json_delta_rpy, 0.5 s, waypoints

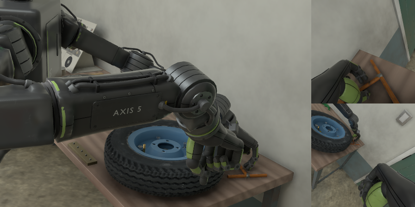R 423 -336 244, 0 -1 -100, 70 71 0, 0, tips 21 44 81, 18 48 125, 6 44 75, -10 40 66, -22 39 60. L 662 133 15, 0 1 -100, -100 -10 0, 21, tips 15 -28 124, 24 -65 126, 6 -64 125, -9 -40 66, -21 -39 60. Base. Camera 265 -933 607, 9 93 -34, 99 -7 7

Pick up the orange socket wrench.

{"right": {"position": {"x": 0.0, "y": 0.1, "z": 0.0}, "thumb": {"thumb_x": 0.5, "thumb_y": -0.3, "thumb_z": 0.0}, "index": {"index_x": -0.6, "index_y": 0.1, "index_z": -0.3}, "middle": {"middle_x": 0.0, "middle_y": -0.4, "middle_z": 0.3}, "ring": {"ring_x": 0.5, "ring_y": 0.2, "ring_z": 0.1}, "little": {"little_x": 0.1, "little_y": 0.1, "little_z": -0.2}}, "left": {"position": {"x": -0.8, "y": 0.5, "z": -2.3}, "rotation": {"roll": 0.1, "pitch": 0.2, "yaw": 0.1}, "grip": 0.08, "thumb": {"thumb_x": 0.0, "thumb_y": -6.4, "thumb_z": 0.0}, "index": {"index_x": 0.1, "index_y": 9.0, "index_z": -0.4}, "middle": {"middle_x": 0.0, "middle_y": 7.6, "middle_z": 0.0}, "ring": {"ring_x": 0.0, "ring_y": 0.5, "ring_z": -0.9}, "little": {"little_x": 0.2, "little_y": 0.0, "little_z": 0.1}}, "base": {"forward": 0.0, "left": -0.1, "turn_left": 0.0}}
